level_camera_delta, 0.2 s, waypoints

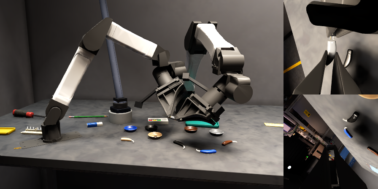R 88 225 787, 31 53 -79, 40 68 62, 11. L 119 229 758, -69 72 -6, 57 60 56, 13. Camera 321, 0 20 98, 100 0 0

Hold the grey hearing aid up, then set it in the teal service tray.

R500501499501499501497 L500500501500502500497
